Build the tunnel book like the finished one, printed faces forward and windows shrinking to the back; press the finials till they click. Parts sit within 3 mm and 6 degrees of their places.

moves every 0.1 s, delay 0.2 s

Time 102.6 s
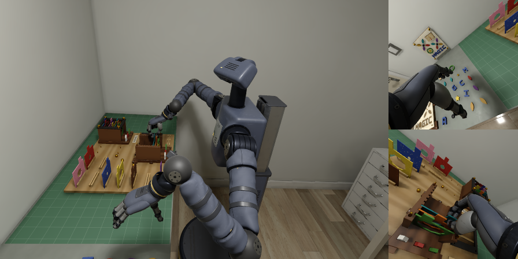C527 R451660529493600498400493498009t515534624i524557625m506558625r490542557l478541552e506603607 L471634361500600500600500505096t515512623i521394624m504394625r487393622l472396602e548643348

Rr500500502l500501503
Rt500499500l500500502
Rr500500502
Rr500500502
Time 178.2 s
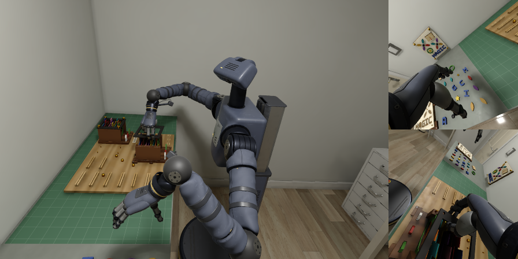C527 R453651509500600505496505400017t515528624i524561625m506561625r490543556l478541551e493607599 L471634361500600500600500505096t515512623i521394624m504394625r487393622l472396602e548643348

R502509498
hold
R500501500
hold
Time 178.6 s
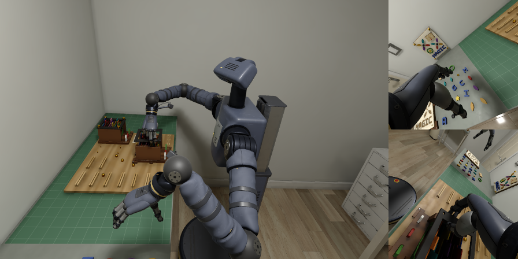C527 R455654506500600505506505400017t515528624i524561625m506561625r490543556l478541551e489609596 L471634361500600500600500506096t515512623i521394624m504394625r487393622l472396602e548643348

hold
hold
R500499501500500501500
R501499501500501503500
R502501500501502504500
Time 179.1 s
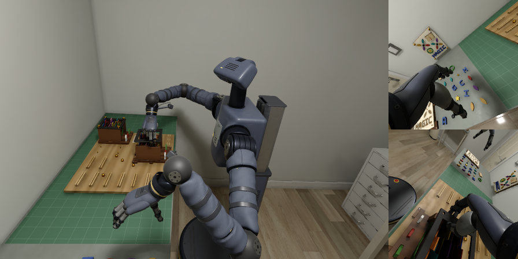C527 R455654506500600505506505400017t515528624i524561625m506561625r490543556l478541551e489609596 L471634361500600500600500506096t515512623i521394624m504394625r487393622l472396602e548643348

R501504500
R500505500500500501500
R500506501
R500506501
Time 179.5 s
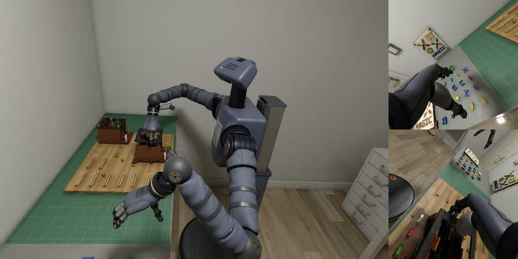C527 R455655506496600505504506400017t515528624i524561625m506561625r490543556l478541551e490609597 L471634361500600500600500505096t515512623i521394624m504394625r487393622l472396602e548643348

R500505500
R500505500
R500505500
R500505500
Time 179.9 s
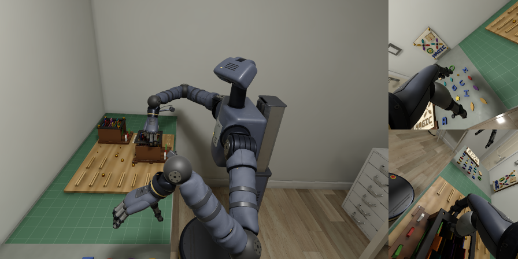C527 R455658506496600505504505400017t515528624i524561625m506561625r490543556l478541551e491610597 L471634361500600500600500505096t515512623i521394624m504394625r487393622l472396602e548643348

R500504500
hold
hold
hold
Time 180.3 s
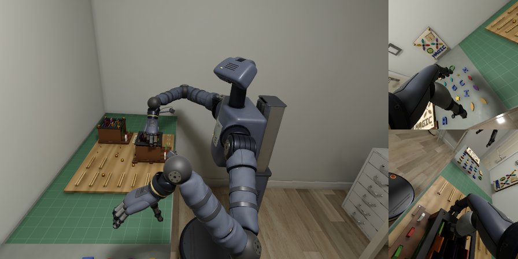C527 R455660506496600505504505400017t515528624i524561625m506561625r490543556l478541551e491611597 L471634361500600500600500505096t515512623i521394624m504394625r487393622l472396602e548643348

R501501500
R501503500
R500505500
R500505500t502517495i498491497m500492497
Rt501506499i499497499m500497499
Rt500499500i500501500m500501500
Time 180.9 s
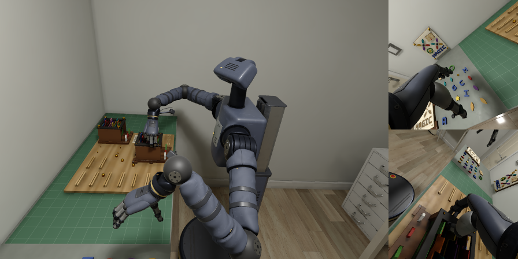C527 R455661506496600505504505400017t515528624i524561625m506561625r490543556l478541551e491612597 L471634361500600500600500506096t515512623i521394624m504394625r487393622l472396602e548643348

Rt500498500i500502500m500502500
Rt500497500i500503500m500503500
Rt500496500i500504500m500504500
Rt500495500i500507500m500506500r500498504l500500503
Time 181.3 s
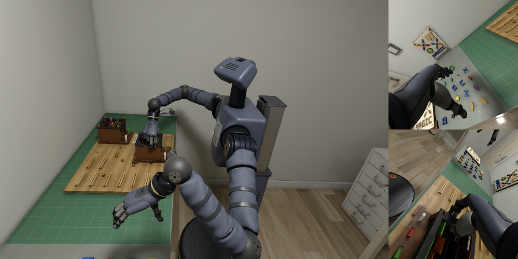C527 R455662506496600505504505400021t515526624i524563626m506563625r490543556l478541551e491612597 L471634361500600500600500506096t515512623i521394624m504394625r487393622l472396602e548643348

Ri500505500r500499503l500499503
Rt500499500r500498507l501498506
Rt500502500r500500504l500499504
Rr500500504l500500503
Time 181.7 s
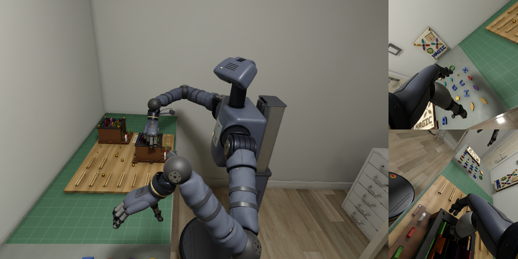C527 R455662506496600505504505400032t515522624i523569626m506569625r490542559l478541553e491612597 L471634361500600500600500505096t515512623i521394624m504394625r487393622l472396602e548643348

Rr500500502l500500502
Rr500500502
hold
Rr500499501l501500501
R500499500r500499501
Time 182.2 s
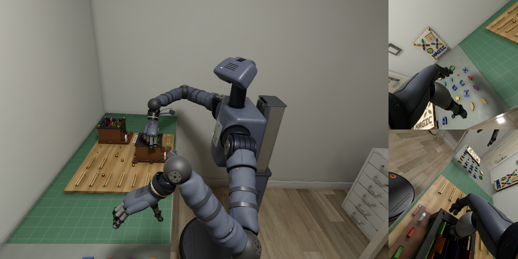C527 R455662506496600505504505400031t515523624i523569626m506570625r490541565l478540558e491612597 L471634361500600500600500505096t515512623i521394624m504394625r487393622l472396602e548643348

R500492500
R500484500r500500501l500500501
R500481500
R500483500
R500490500
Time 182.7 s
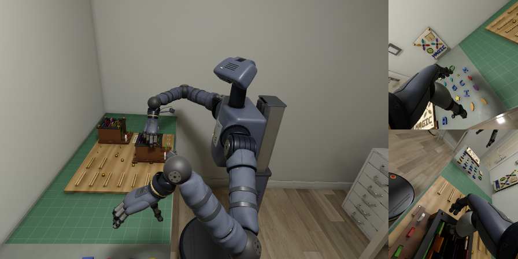C527 R455658506496600505504505400031t515524624i523570626m506570625r490540566l479539559e491611597 L471634361500600500600500505096t515512623i521394624m504394625r487393622l472396602e548643348

R500497500
hold
hold
Rt500499500i500502500
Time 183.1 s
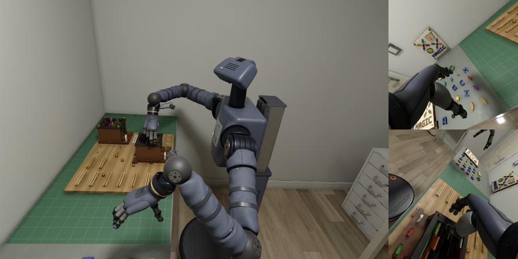C527 R455654506496600505504505400031t515524624i523570626m506570625r490540566l479539560e490609597 L471634361500600500600500505096t515512623i521394624m504394625r487393622l472396602e548643348

Rt500492502i499511502m499491494
Rt500479502i496524502m499478478
Rt500470500i495530499m499477463
Rt501473497i496524496m498484461
Rm500493475
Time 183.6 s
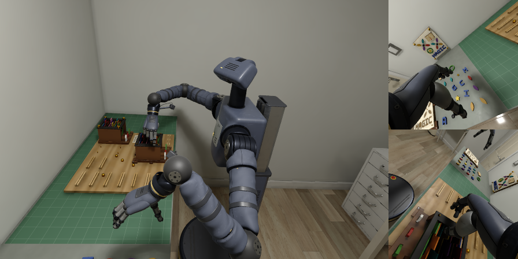C527 R455654506496600505504505400045t515510627i522588628m507553611r490540566l479539560e490609597 L471634361500600500600500505096t515512623i521394624m504394625r487393622l472396602e548643348

Ri498505498m501498490
Rt500498499i497501499m501500495
Rm501501495
R497499500t500512501i498493501
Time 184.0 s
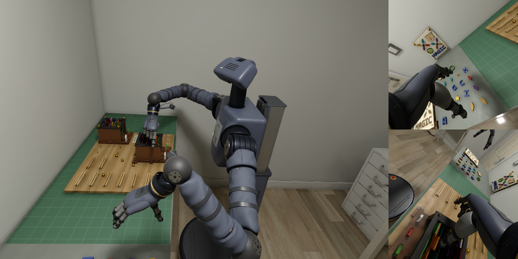C527 R455654506496600505504505400070t515488623i518605624m505543579r490540566l479539560e490609597 L471634361500600500600500505096t515512623i521394624m504394625r487393622l472396602e548643348

R493498499499500499500t500517502i499484502
R486498499t499516501i499483501e494497495
R477498499499500499500t500513500i500487500
R470498498498500499500t500512500i500489500
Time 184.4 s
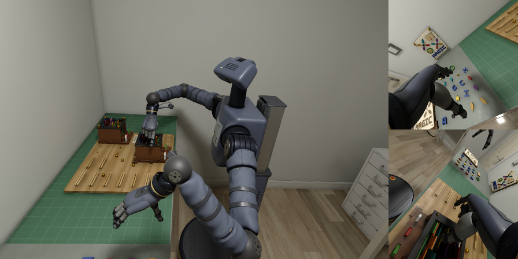C527 R453653506496600504504504400053t515501625i515594626m506544574r490540566l479539560e490609596 L471634361500600500600500505096t515512623i521394624m504394625r487393622l472396602e548643348

R467499498t500514500i500487500
R467500498498499500500t500512500i500488500
R469502498498499500500t500510500i500488500
R471507498498500499500t500508500i500495500
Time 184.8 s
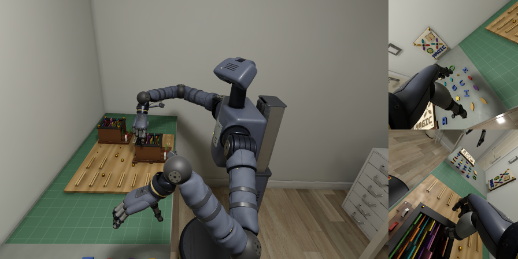C527 R439652505498600502505502400029t515517625i515577625m506544574r490540566l479539560e485610591 L471634361500600500600500506096t515512623i521394624m504394625r487393622l472396602e548644348

R471511498t500502500i500495500e487505483
R472513498499500500500t500503500e488505483
R475514498499500500500t500504499i500493499r500500499e489505484
R479518499499500500500t500502500i500499500r500499500
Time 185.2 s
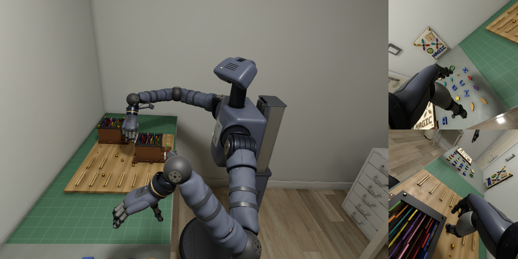C527 R426656504499600500505500400017t515524625i515569625m506544574r490540566l479539560e479612584 L471634361500600500600500506096t515512623i521394624m504394625r487393622l472396602e548643348

R482522500499500500500r500499500
R484527499r500500501
R484531499499500500500
R485530499499500500500r500501500
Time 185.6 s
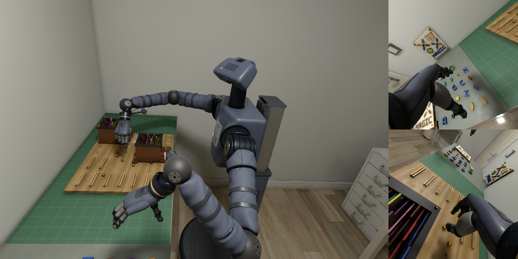C527 R417665503500600498505498400014t515527624i515567625m506544574r490540566l479539560e475616577 L471634361500600500600500506096t515512623i521394624m504394625r487393622l472396602e548644348

R487527499
R490521499
R495514500
R498507501e498499497
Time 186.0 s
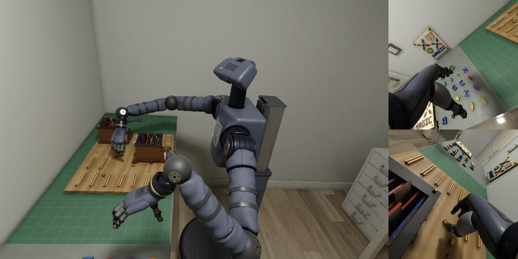C527 R411677502501600497505497400014t515526625i515567625m506544574r490540566l479539560e472623570 L471634361500600500600500506096t515512623i521394624m504394625r487393622l472396602e548644348

R500503500
R500500500499500500500
hold
R500500500500500500500
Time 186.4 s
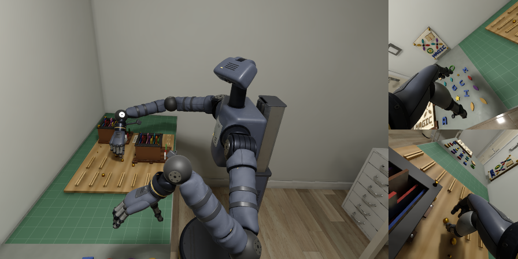C527 R410680502500600497506497400014t515526625i515567625m506544574r490541566l479539560e472624568 L471634361500600500600500505096t515512623i521394624m504394625r487393622l472396602e548643348

R500500500
hold
hold
R499507500t500504499i500498499
R499514500500500501500t501508498i501493498m500500498r500500498l500500499
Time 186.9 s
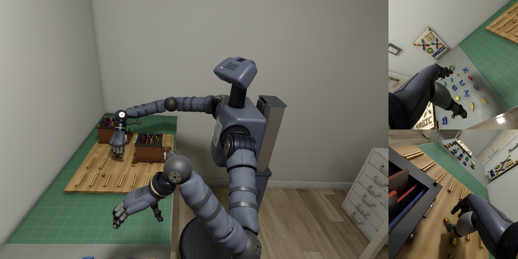C527 R410680502501600496506496400014t515526625i515567625m506544574r490541566l479539560e472624568 L471634361500600500600500505096t515512623i521394624m504394625r487393622l472396602e548643348

R499517500t500503500i500498500m499500500r500499500l500499500
R500514500t500505499i500495499m500500499r500500498l500500498
R500508500t499501501i499500501m500500501r500500501l501500500
Rt500502501i500498501
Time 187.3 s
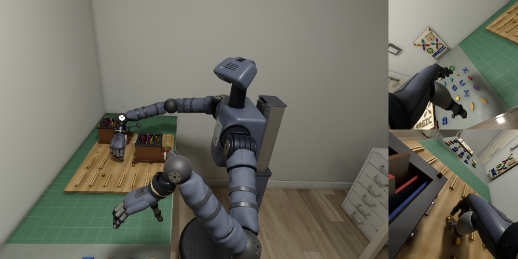C527 R410686502500600496506496400007t515531624i516564625m506543573r490540566l478539559e472627567 L471634361500600500600500506096t515512623i521394624m504394625r487393622l472396602e548643348

Rt500502501
Rt500504500i500496500l500500501
Rt500501500i500494500
Rt500504499i500496499
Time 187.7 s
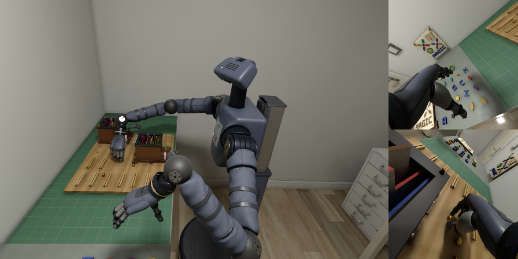C527 R410687502500600496506496400004t515533625i516562626m506543574r490540566l479539559e472628567 L471634361500600500600500505096t515512623i521394624m504394625r487393622l472396602e548643348

Rt500509497i501492497m500500498r500500498l500500498
Rt501515495i502487495m500500497r500500497
Rt501515495i502487495l501500497
Rt501515495i502487495m500500497r500500497
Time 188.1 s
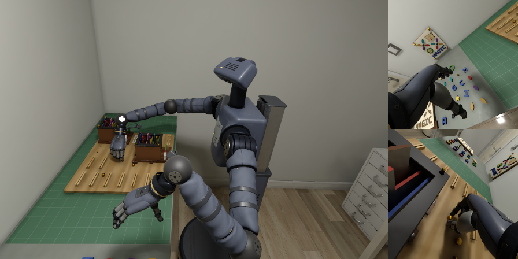C527 R410687502500600497506497400002t515534624i516560625m506544573r490540565l479539559e472628567 L471634361500600500600500505096t515512623i521394624m504394625r487393622l472396602e548643348

R500498500m500500497r500500497l501501497
R500490500m500500497r500500497
R501478500m500500497r500500497l500500498
R508466501m500500497r500500497l500500498
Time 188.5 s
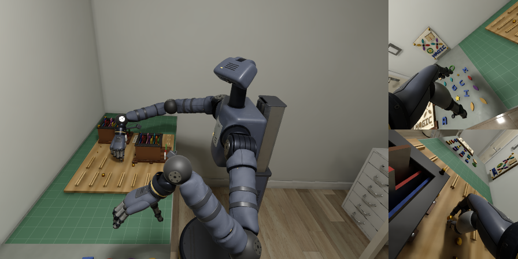C527 R410687502500600497506497400001t515535624i516560625m506544569r490540561l479540555e472628567 L471634361500600500600500505096t515512623i521394624m504394625r487393622l472396602e548643348

R515456502e506478521
R518452502499500500500m500500497r500501498l500501498e507475522
R520453502499500500500
R524459503499500500500
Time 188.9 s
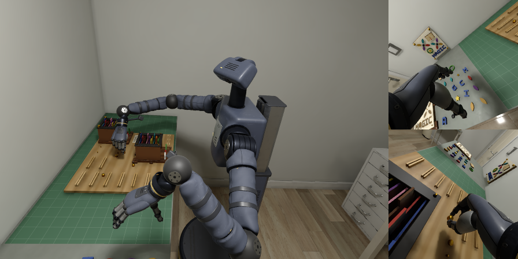C527 R414671503499600496506496400001t515535624i516560625m506544566r491540558l479540553e473621572 L471634361500600500600500505096t515512623i521394624m504394625r487393622l472396602e548643348

R528465503499500501500m500501498r499501499l500501499
R528476503498500501500
R524487503
R517500502r500501499
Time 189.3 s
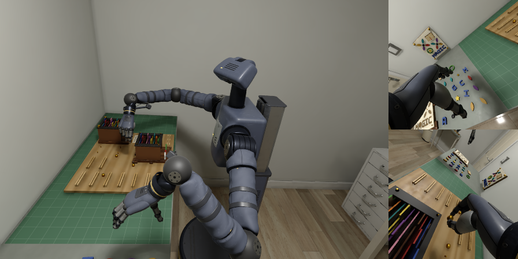C527 R425654504497600495506495400002t515535624i516560625m506545563r490541557l478541552e478613582 L471634361500600500600500505096t515512623i521394624m504394625r487393622l472396602e548643348

R509509501
R504509500
R501504500
hold
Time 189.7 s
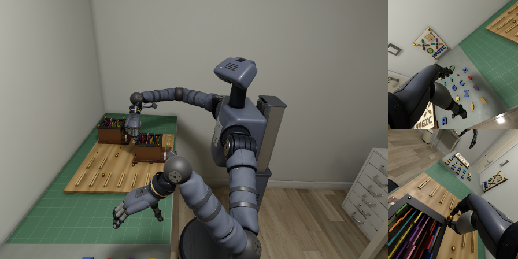C527 R431654505498600494505494400002t515535624i516560625m506545563r490542556l478542551e482613588 L471634361500600500600500506096t515512623i521394624m504394625r487393622l472396602e548643348

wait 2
R500500501
hold
R501502502
R501504501e501499501
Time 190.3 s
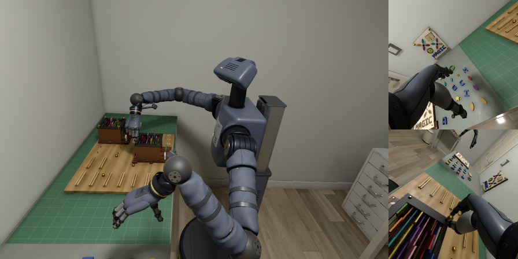C527 R431655505498600494506494400002t515535624i516560625m506545563r490542556l478542551e482614588 L471634361500600500600500505096t515512623i521394624m504394625r487393622l472396602e548643348

R501505500e501500501
R500505500
R500506500
R500505500
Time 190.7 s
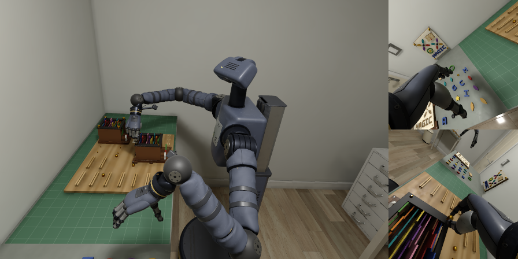C527 R432656505498600494506494400002t515535624i516560625m506545563r490542556l478542551e483614588 L471634361500600500600500506096t515512623i521394624m504394625r487393622l472396602e548643348

R500504500
hold
hold
hold
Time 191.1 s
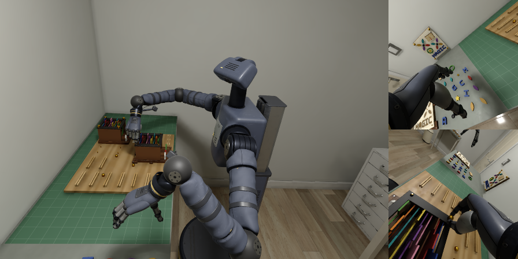C527 R431658505498600494506494400002t515536624i516560625m506545563r490542556l478542551e483615588 L471634361500600500600500506096t515512623i521394624m504394625r487393622l472396602e548643348

Rt501508498i501492498
Rt500501500i500499500
Rt500499500i500501500
Rt500498500i500502500
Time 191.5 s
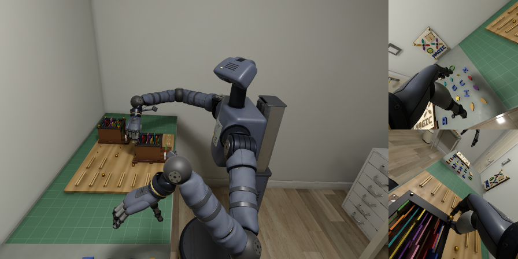C527 R431658505498600494506494400002t515536624i516560625m506545563r490542556l478542551e483615588 L471634361500600500600500506096t515512623i521394624m504394625r487393622l472396602e548643348

Rt500497500i500503500
Rt500496500i500504500
Rt500496500m500500501r500500501
Rt501496500i500501500m500500502r500498503l500498504
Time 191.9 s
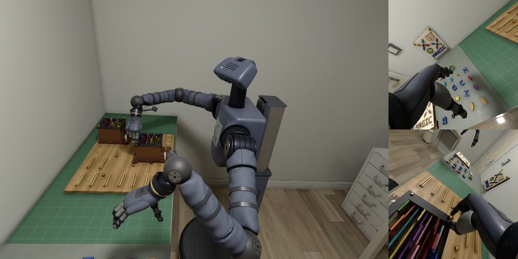C527 R431658505498600494506494400006t514533624i515563625m506545563r490542556l478542551e483615588 L471634361500600500600500505096t515512623i521394624m504394625r487393622l472396602e548643348

Rm500498507r500498506l500499503
Rm500499508r500499504l501497504
Rt500499500m500498505r500500503l501499504
Rm500499504r500500502l500499504
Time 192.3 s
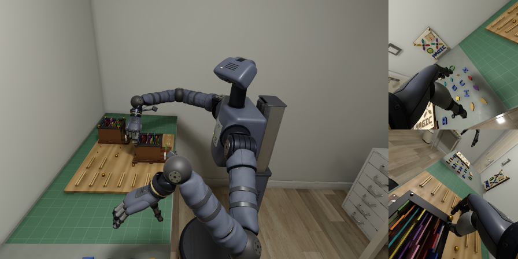C527 R431658505498600494506494400012t515528624i515566626m506544565r490540559l478540554e483615588 L471634361500600500600500505096t515512623i521394624m504394625r487393622l472396602e548643348

Rm500500502r500500502
Rm500500502r500500502l500500502
Rm500501502r500500502
R500497500r500500502
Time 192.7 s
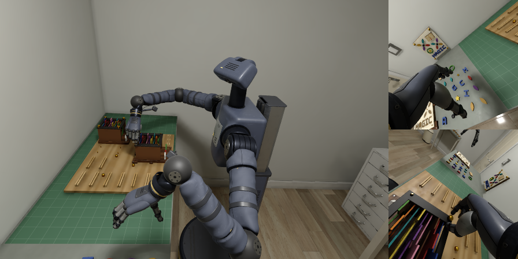C527 R431658505498600494506494400011t515528624i515566626m507543572r490540563l478539558e483615588 L471634361500600500600500505096t515512623i521394624m504394625r487393622l472396602e548643348

R500489500
R499481500500501500500t500499500i500501500r500500501
R494474501500504500500
R488475503500508500500e498485499
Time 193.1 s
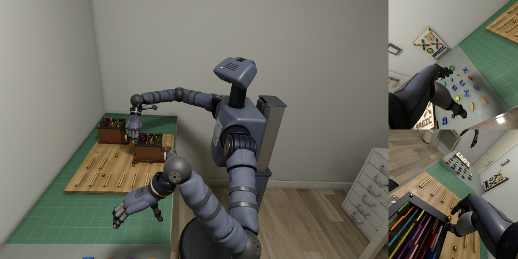C527 R431655505498600494505494400012t515528624i515566626m507543574r490540565l478539559e483614588 L471634361500600500600500505096t515512623i521394624m504394625r487393622l472396602e548643348

R481484504500513500500
R476497505500516499500
R475513505501517499500
R475526506501518499500
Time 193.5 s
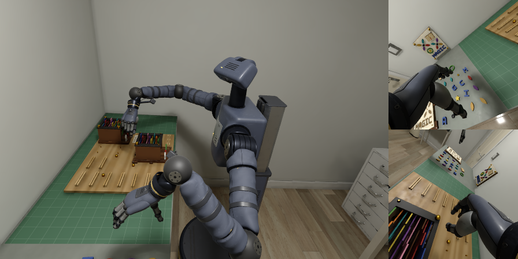C527 R425647506497600494490494401013t515527624i516567626m507543574r490540566l478539559e482609588 L471634361500600500600500506096t515512623i521394624m504394625r487393622l472396602e548643348

R474534506500518500500
R472538506500519500500
R471539506501520500500e496509493
R472539506501520500500e493508490
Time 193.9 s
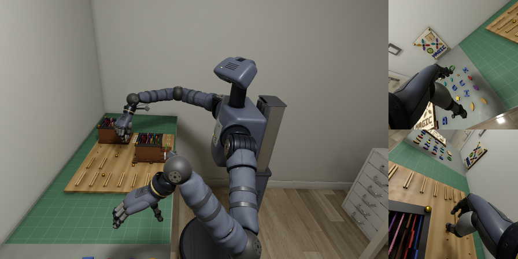C527 R413659509498600496464495407013t515527624i516567626m507543574r490540566l478539559e481612586 L471634361500600500600500505096t515512623i521394624m504394625r487393622l472396602e548643348

R473537506500518500500e493510489
R478532505500515500500
R486523503500510500500
R494515502500505500500
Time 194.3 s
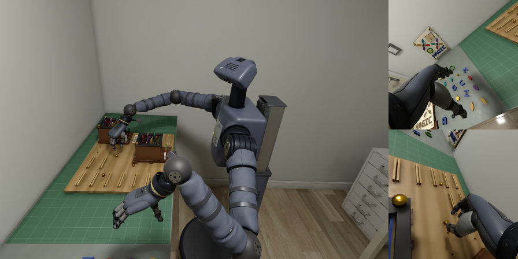C527 R401675512498600497439496421013t515527624i516567626m507543574r490540566l478539559e478617582 L471634361500600500600500506096t515512623i521394624m504394625r487393622l472396602e548644348

R498506500
hold
hold
hold
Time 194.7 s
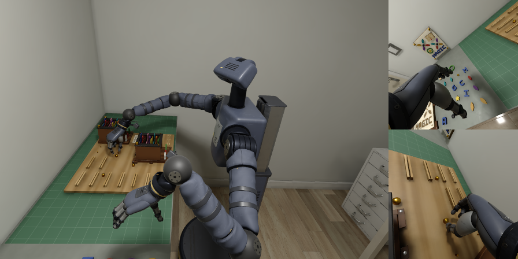C527 R398680512498600497434496425013t515527624i516567626m507543574r490540566l478539559e477619579 L471634361500600500600500506096t515512623i521394624m504394625r487393622l472396602e548643348

hold
R499507501t500503499i500498499
R499515501501500501500t500507498i500493498m500500499r500500499l500500499
R499517500t500503500i500497500m499500500r499500500l501500500
R500513500t500506499i500495499m500500498r500500498l501500498
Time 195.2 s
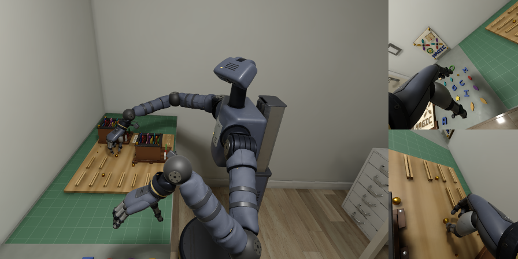C527 R398681512498600497434496425012t515527624i516566625m507543574r490540566l478539559e477620579 L471634361500600500600500505096t515512623i521394624m504394625r487393622l472396602e548643348

R500507500t500501501i500499501m500500501r500500501l500500501
Rt500502501i500498501l500500501
R500500500t500499500i500501500r500500501
Rt501504498i501495498m500500498r500500498l500500499
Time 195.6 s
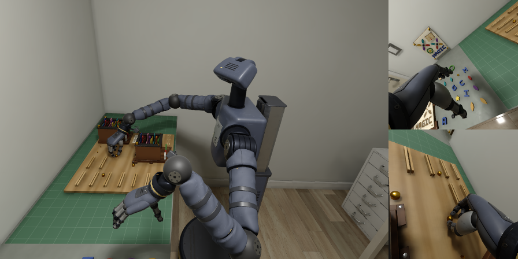C527 R398687512497600498434496425005t515533623i516562625m506543573r490540565l479539558e477623578 L471634361500600500600500505096t515512623i521394624m504394625r487393622l472396602e548643348

Rt501510496i501490496m500500497r500500497l501500497
Rt501511497i501490497m500500497r500500497
Ri502490497m500500497r500500497l501501497
Rm500500497r500500497
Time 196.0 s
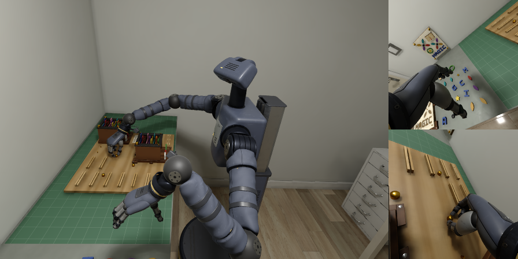C527 R398687512497600498434496425003t515534623i516560624m507543572r490540564l479539558e477623578 L471634361500600500600500505096t515512623i521394624m504394625r487393622l472396602e548643348

Rt501510497i502489497m500500497r500500497l500500498
Rt501511497m500500497r500500497l500500498
R500498500m500500497l500500498
R500490500t501512497i501488496m500500497r500501497l500501498
